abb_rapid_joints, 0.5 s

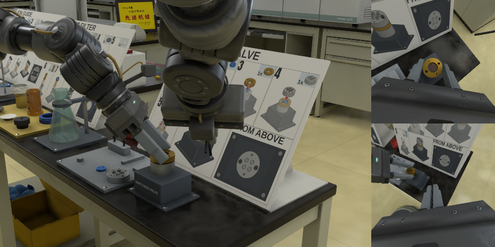R joints 81 52 -107 105 -22 -11 -96, 587 -214 177, 47 53 -71, 76 -65 0, 3. L joints 52 11 -74 84 -38 -49 -95, 597 -50 94, 54 -37 -76, -57 -82 0, 47. Torso joints 835. Base. Camera 194 -764 423, 51 80 -32, 84 -54 0
T_ROB_R: MoveAbsJ [80.8,51.6,-107.0,105.3,-21.8,-10.7,-96.4], vmax, fine, tool0;
T_ROB_R: g_MoveTo 3.2;
T_ROB_L: MoveAbsJ [52.4,10.8,-74.3,83.9,-37.9,-48.6,-95.2], vmax, fine, tool0;
T_ROB_L: g_MoveTo 47.1;
Set_torso [834.6];
Set_base [0.0,0.0,0.0];

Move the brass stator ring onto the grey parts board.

T_ROB_R: MoveAbsJ [80.8,51.5,-107.0,105.5,-21.9,-10.9,-96.4], vmax, fine, tool0;
T_ROB_R: g_MoveTo 0.1;
T_ROB_L: MoveAbsJ [53.2,13.3,-70.5,90.3,-46.3,-50.8,-89.4], vmax, fine, tool0;
T_ROB_L: g_MoveTo 30.2;
Set_base [0.1,0.0,0.0];
